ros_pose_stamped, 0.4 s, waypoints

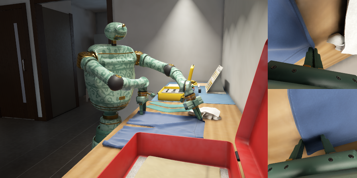R 307 60 14, 0 0 -100, 39 -92 0, 50. L 689 164 31, 41 14 -90, 39 87 31, 3. Base. Camera 1299 -963 432, -72 68 -17, 69 72 -3
right_pose: {position: {x: 0.3073, y: 0.0595, z: 0.0142}, orientation: {x: 0.980, y: 0.200, z: -0.001, w: 0.000}}
right_gripper: {position: 0.0500}
left_pose: {position: {x: 0.6892, y: 0.1642, z: 0.0307}, orientation: {x: 0.227, y: 0.948, z: 0.119, w: 0.186}}
left_gripper: {position: 0.0030}
base: {forward: 0.0000, left: 0.0000, turn_left: 0.000}

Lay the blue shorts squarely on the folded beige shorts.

right_pose: {position: {x: 0.3091, y: 0.0551, z: 0.0108}, orientation: {x: 0.980, y: 0.201, z: -0.004, w: -0.005}}
right_gripper: {position: 0.0408}
left_pose: {position: {x: 0.6895, y: 0.1643, z: 0.0306}, orientation: {x: 0.227, y: 0.949, z: 0.119, w: 0.186}}
left_gripper: {position: 0.0006}
base: {forward: 0.0000, left: 0.0002, turn_left: 0.000}
